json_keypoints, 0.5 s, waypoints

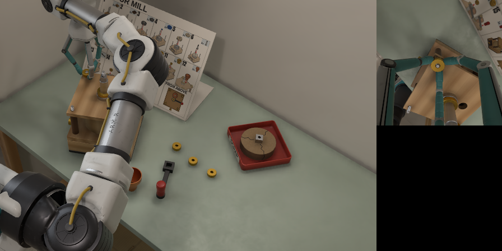R 604 215 179, 1 0 -100, 38 -93 0, 21, tips 0 -19 199, 12 8 198, -15 9 198. Camera -316 -581 1272, 61 29 -74, 50 -86 7
{"arm": {"points": [603.4, 214.4, 299.4, 596.4, 233.7, 179.4, 611.9, 195.6, 179.4], "thumb": [0.0, -19.3, 198.6], "index": [11.9, 8.3, 198.1], "middle": [-14.6, 8.9, 198.2]}}

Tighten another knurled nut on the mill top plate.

{"arm": {"points": [602.1, 214.5, 300.2, 600.2, 227.3, 180.2, 603.3, 200.9, 180.2], "thumb": [0.0, 0.2, 192.3], "index": [-7.1, -3.7, 190.1], "middle": [-1.3, -11.6, 190.4]}}
